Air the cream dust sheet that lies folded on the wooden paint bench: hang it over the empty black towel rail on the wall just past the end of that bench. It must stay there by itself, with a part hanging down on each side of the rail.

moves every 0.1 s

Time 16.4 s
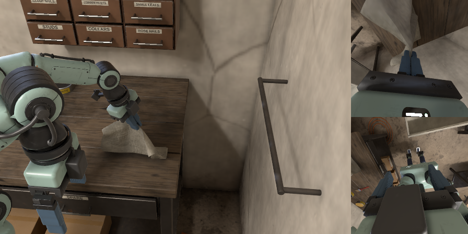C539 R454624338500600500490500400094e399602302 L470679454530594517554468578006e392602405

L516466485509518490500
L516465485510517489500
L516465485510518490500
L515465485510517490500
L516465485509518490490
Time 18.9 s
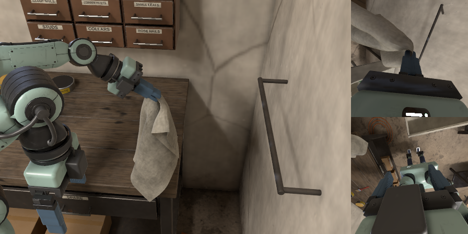C539 R454624338500600500490500400094e399602302 L490635434578562507561421506003e377598395

hold
hold
hold
hold
hold
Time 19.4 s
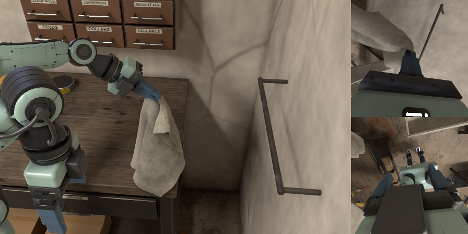C539 R454624338500600500490500400094e399602302 L490635434578562507561421506003e377598395

hold
hold
hold
hold
hold
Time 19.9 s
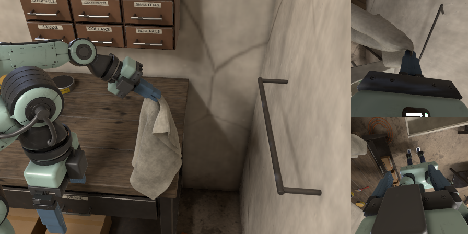C539 R454624338500600500490500400094e399602302 L490635434578562507561421506003e377598395

hold
hold
hold
hold
hold
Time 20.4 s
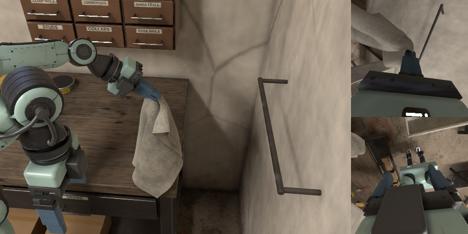C539 R454624338500600500490500400094e399602302 L490635434578562507561421506003e377598395

hold
hold
hold
hold
hold
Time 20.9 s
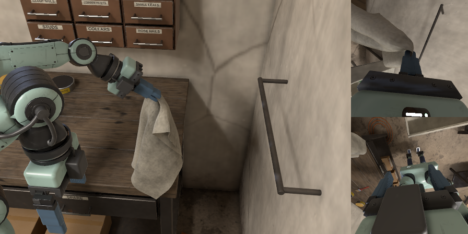C539 R454624338500600500490500400094e399602302 L490635434578562507561421506003e377598395

hold
hold
hold
hold
hold
